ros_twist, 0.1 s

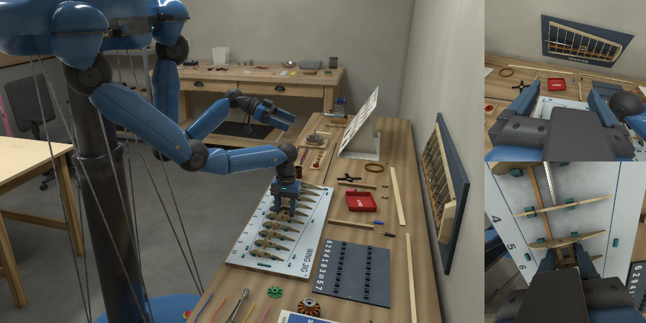R 502 159 35, 0 0 -100, 100 1 0, 42. L 467 330 310, 94 0 -34, 0 -100 0, 94. Base. Camera 768 -1021 752, -31 86 -40, 94 33 -2

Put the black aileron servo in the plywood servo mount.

right_twist: {linear: {x: 0.003, y: 0.000, z: 0.051}, angular: {x: 0.00, y: 0.00, z: 0.00}}
right_gripper: {position: 0.042}
left_twist: {linear: {x: 0.000, y: 0.000, z: 0.000}, angular: {x: 0.00, y: 0.00, z: 0.00}}
left_gripper: {position: 0.094}
cmd_vel: {linear: {x: 0.000, y: 0.000}, angular: {z: 0.00}}
